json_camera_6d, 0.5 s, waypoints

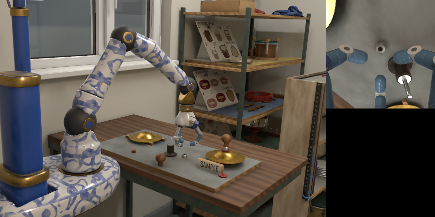R 90 154 1552, -3 97 23, -99 -6 12, 42, tips 0 -29 133, 25 14 132, -25 14 132. Base. Camera 1433, 3 -97 -23
{"arm": {"position": [0.090, 0.154, 1.552], "rotation": [-0.127, 0.220, -0.967, -0.991, -0.058, 0.117], "gripper": 0.042, "thumb": [0.000, -0.029, 0.133], "index": [0.025, 0.014, 0.132], "middle": [-0.025, 0.014, 0.132]}, "base": [0.000, 0.000, 0.000]}

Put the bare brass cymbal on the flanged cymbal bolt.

{"arm": {"position": [0.088, 0.204, 1.564], "rotation": [-0.126, 0.221, -0.967, -0.992, -0.056, 0.116], "gripper": 0.043, "thumb": [0.000, -0.029, 0.133], "index": [0.025, 0.015, 0.133], "middle": [-0.025, 0.015, 0.133]}, "base": [0.000, 0.000, 0.001]}
